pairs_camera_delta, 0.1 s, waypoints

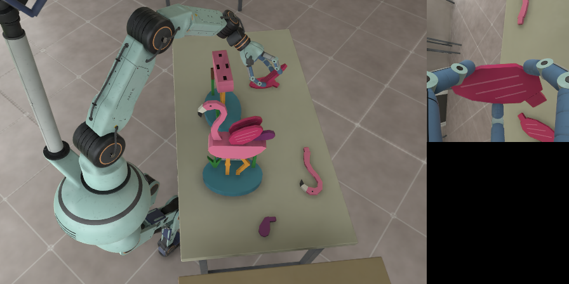R 217 -252 1286, 70 64 33, -54 16 83, 71, tips 0 -41 146, 37 23 146, -41 23 146. Base. Camera 1201, -1 -54 -84

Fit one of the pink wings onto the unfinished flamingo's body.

position x=-29 y=-33 z=-32 rotation rx=-6.3 ry=+4.4 rz=-10.7 grip=-14 thumb thumb_x=+0 thumb_y=+9 thumb_z=-2 index index_x=-19 index_y=-5 index_z=-4 middle middle_x=+22 middle_y=-10 middle_z=-5 | base forward=+0 left=+0 turn_left=+0.0
